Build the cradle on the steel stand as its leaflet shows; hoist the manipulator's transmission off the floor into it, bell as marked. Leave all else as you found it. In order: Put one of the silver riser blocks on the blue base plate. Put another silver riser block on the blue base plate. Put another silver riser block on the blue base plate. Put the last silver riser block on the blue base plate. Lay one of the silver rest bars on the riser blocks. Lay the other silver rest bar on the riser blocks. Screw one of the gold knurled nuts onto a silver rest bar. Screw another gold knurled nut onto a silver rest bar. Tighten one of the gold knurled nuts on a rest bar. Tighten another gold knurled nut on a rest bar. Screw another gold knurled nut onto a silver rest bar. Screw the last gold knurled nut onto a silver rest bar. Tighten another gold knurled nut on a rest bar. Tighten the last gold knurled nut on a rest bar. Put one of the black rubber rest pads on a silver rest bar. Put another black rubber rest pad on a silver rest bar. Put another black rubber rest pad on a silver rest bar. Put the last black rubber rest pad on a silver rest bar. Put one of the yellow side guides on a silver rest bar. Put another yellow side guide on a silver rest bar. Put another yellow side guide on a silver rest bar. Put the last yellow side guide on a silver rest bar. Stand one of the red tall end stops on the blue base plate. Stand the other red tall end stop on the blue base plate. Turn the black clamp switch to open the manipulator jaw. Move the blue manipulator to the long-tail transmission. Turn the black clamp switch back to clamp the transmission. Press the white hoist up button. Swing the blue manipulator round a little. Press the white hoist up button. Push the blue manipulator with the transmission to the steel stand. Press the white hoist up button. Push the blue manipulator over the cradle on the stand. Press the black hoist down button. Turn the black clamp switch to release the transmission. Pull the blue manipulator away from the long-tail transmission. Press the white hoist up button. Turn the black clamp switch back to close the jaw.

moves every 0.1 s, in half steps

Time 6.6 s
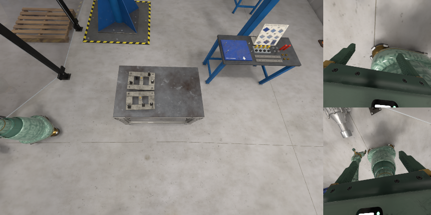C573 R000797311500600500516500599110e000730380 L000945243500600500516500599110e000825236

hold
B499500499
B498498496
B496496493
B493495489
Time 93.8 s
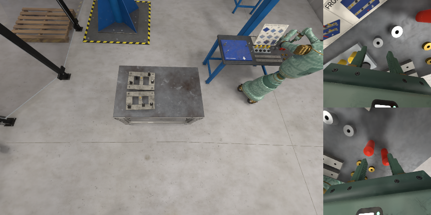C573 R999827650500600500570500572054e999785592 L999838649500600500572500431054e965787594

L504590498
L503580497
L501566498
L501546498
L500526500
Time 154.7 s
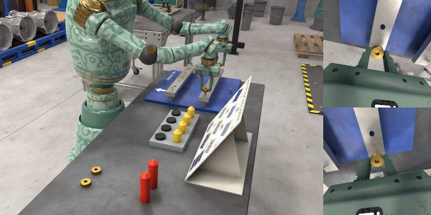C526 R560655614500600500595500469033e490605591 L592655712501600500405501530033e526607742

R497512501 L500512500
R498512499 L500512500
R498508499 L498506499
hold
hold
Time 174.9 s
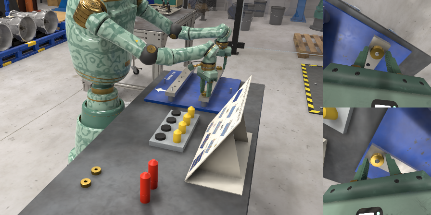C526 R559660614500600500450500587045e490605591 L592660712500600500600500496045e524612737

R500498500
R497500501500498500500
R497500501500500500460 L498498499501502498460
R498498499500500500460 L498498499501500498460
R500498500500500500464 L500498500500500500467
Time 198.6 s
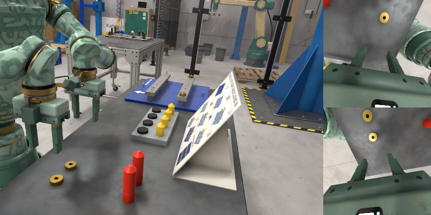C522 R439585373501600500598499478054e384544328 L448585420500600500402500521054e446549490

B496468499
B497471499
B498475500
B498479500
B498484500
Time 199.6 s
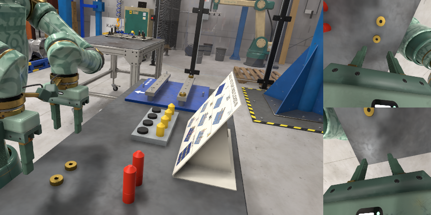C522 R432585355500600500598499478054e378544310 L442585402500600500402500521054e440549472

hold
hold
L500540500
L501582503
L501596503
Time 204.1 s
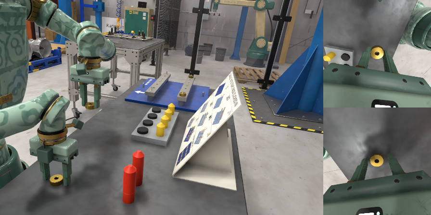C522 R440616385500600499597500477054e386566336 L449579434501600500402501522033e445543503

R500500500500500500460
R500498500500500500460
R500498500501500498464
hold
R497492501500500500500 L503498508
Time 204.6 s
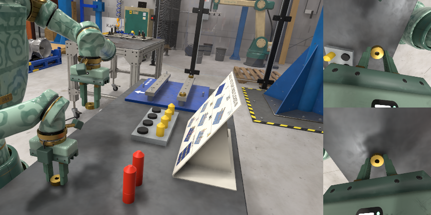C522 R440616385501600500597499477033e386566336 L450579434501600500402501522033e445543503

R499454502 L517498545
R500416500 L532498582
R499400502 L540500601e471502586
R501398503 L540500601e465504581
R504398505 L540500601502500501500e463498577
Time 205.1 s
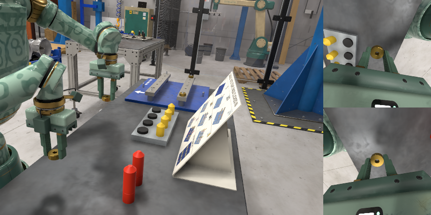C522 R440593385501600500597499477033e394556331 L459579458500600499402500522033e439544522

R512402513 L540498601e461492572
R530422533 L540500601e460492565
R550446552 L540500601e461492559
R563474566 L542500602e462490552
R560496567 L541498600e466488545
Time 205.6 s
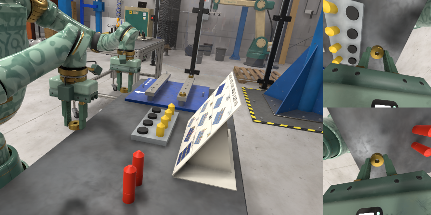C522 R452578398499600500597500477033e411543338 L471579486500600500403500522033e428541540

R537502542 L540498601e467488539
R513500514 L535498594e473490531
L521496556
L505498516
hold
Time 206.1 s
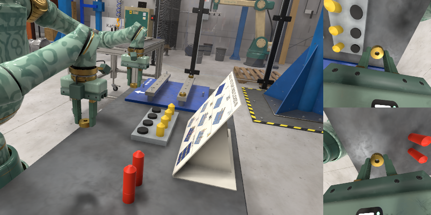C522 R455579401501600500597499477033e414543345 L477579502500600500402500522033e422539546

hold
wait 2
L499498497
L499500497
hold
hold
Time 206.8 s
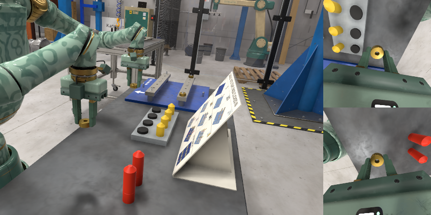C522 R455579401500600500597500477033e414543345 L477579502500600500402500522033e422539546

hold
B500501500
B500504500
L500498500 B500509500
B501515500
B501519500
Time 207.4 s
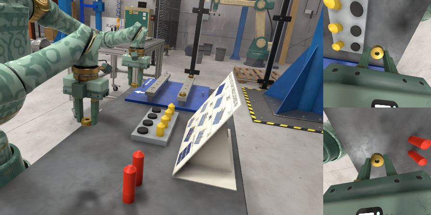C522 R456579405501600500597499477033e415543348 L478579505500600500402500522033e423539550

R499498502 B501524500
B501528501
B501533501
B501537500
B502541500
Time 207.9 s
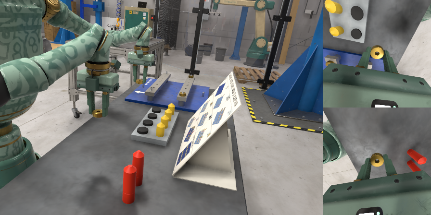C522 R460579421501600500597499477033e419543365 L482579522500600500402500522033e427539566

B502544501
B501548501
B502550501
B502554500
B502556500
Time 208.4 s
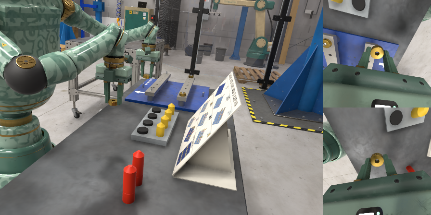C522 R467579448501600500597499477033e426543391 L489579548500600500402500522033e433539593

B502557501
B502558501
B502560501
B502560501
B503560501
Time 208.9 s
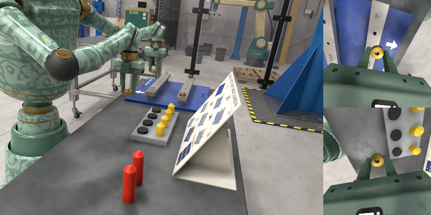C522 R475579481500600500598500478033e435543424 L496579581500600500402500521033e441539625

B503560501
B502560500
B502558500
B502558501
B502556501
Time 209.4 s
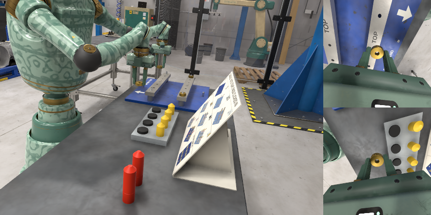C522 R483579513501600500598499478033e443543456 L504579613500600500402500521033e449539657

B502553501
B502550501
B502547500
B501543500
B501541501
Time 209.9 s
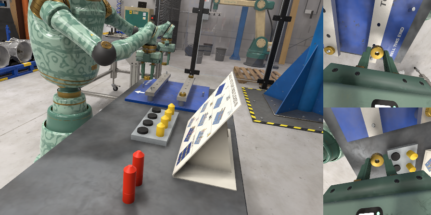C522 R490579540500600500598500478033e450543482 L511579640500600500402500521033e455539684

B502537501
B501532500
B501528500
B501523500
B501519500
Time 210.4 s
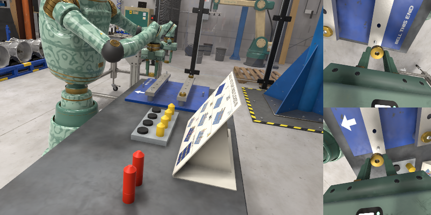C522 R494578557500600500598499478033e454543499 L515579657500600500402500521033e459539701

B501514500
B500509500
hold
hold
hold
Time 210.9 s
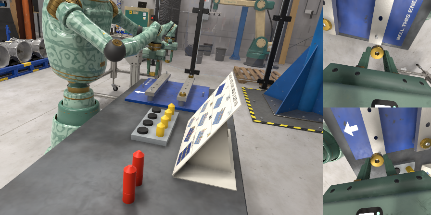C522 R495578561501600500598499478033e455543503 L516579661500600500402500521033e460539705

hold
hold
hold
R499526484 L499526484
R498554472 L501554471
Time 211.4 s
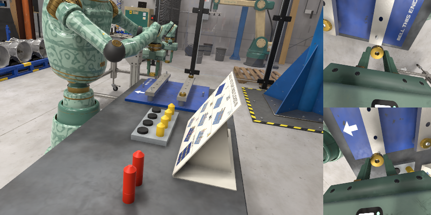C522 R495581559500600500598500478033e453545503 L516581660500600500402500521033e460541704

R498560474 L501558476
R498548486 L500546487
R498528495e483526507 L498526495
L498508499
hold
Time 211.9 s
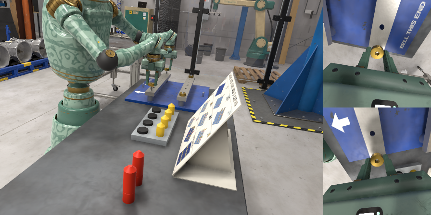C522 R495592555500600500598500478033e447553503 L516592656500600500402500521033e459548700

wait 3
L499498502
R499498502
hold
hold
R500498500
hold
hold
R500502500 L500500500
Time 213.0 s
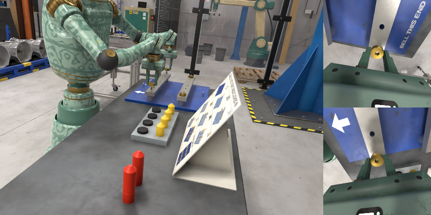C522 R495592556500600500598500478033e448553503 L516592656500600500402500521033e459548700

R500506500 L500504500499500497500
R500510500 L500510500
R498512499 L498514499
R497514501 L498514499
R498510499 L498508499
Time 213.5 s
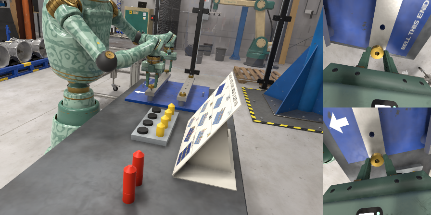C522 R495595556500600500598500478033e446555504 L516595656501600500402501521033e458549699

R500504500
L500500500
hold
hold
R498506499 L497506501e496510494
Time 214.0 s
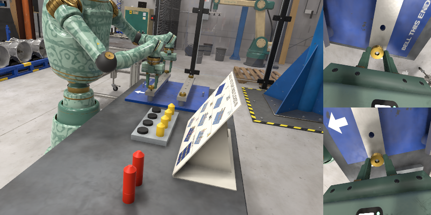C522 R495596556500600500598500478033e446556504 L516596656501600500402501521033e458550699

R498514499500508500500 L497514501500508500500
R499512502502544501500 L498512499500544500500
R500504500500582500500e498500499 L498506499500584500500
R500504500500598500500 L498506499500602500500
R500504500500600500500 L498506499500602500500e495512493
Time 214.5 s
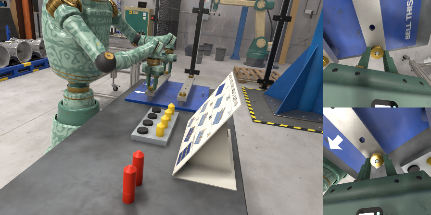C522 R495597556500600500574500433033e446556504 L516597657501600499426501567033e457552698

R500504500500604500500 L498506499500604500500
R500504500501604498500e500498496 L498506499501606498500
R500504500501602498500 L498506499501606498500
R500504500500602500500 L498504499502604501500e496514491
R498504499500604500500 L498504499502604501500
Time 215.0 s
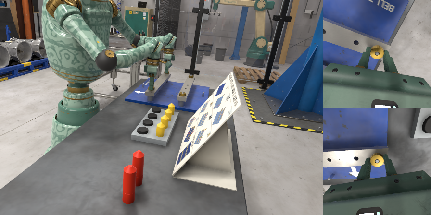C522 R495597556501600500486500401033e447554503 L516597656501600499516500599033e456555696

R498504499500602500500e500498496 L498504499500604500500
R498504499500602500500 L498504499500606500500
R498504499500596500500 L498504499503598499500e496512491
R498504499500560500500 L498504499501562498500
R498504499500520500500 L498504499500520500500
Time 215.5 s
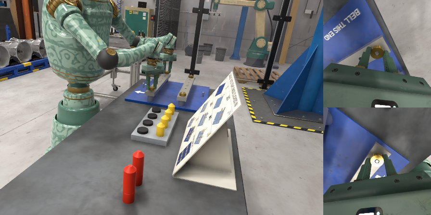C522 R495597556501600499417500444033e448552502 L516597656501600500585500553033e455557694

hold
hold
R498504499500500500512 L498504499500500500512
hold
hold
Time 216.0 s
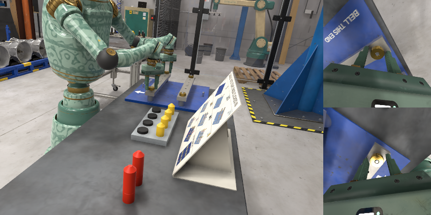C522 R495598556500600499416500446045e448552502 L516598656501600500586500552045e455557694

hold
R500498500500492500500 L499500502500494500500
R500498500500454500500 L500500500500454500500
R500500500500414500500e493510505 L498498499500412500500e503492504
R498500499500394500500 L498498499500396500500
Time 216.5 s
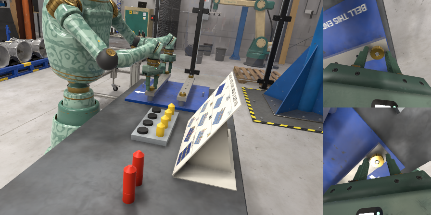C522 R495598556501600500439500421045e447553502 L516598656501600500563500578045e455556695

R497500501500390500500 L499500502500392500500
R500500500500392500500e495510506 L500498500500392500500e504492506
R500498500500392500500 L500498500499394502500
R500500500500392500500 L498500499499392502500
R500500500500392500500e496510507 L500500500500392500500e502494505
